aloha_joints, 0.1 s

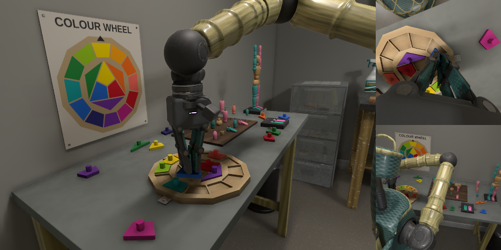R joints 115 -7 78 107 -70 -70 -59, 439 320 84, 1 0 -100, 24 97 0, 8. Torso joints 511. Base. Camera 62 570 297, 80 -53 -27, -56 -83 -4
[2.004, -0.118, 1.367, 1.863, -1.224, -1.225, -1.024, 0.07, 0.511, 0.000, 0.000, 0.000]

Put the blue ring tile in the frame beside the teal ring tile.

[1.995, -0.115, 1.365, 1.892, -1.232, -1.214, -1.068, 0.00, 0.511, 0.000, 0.000, 0.000]
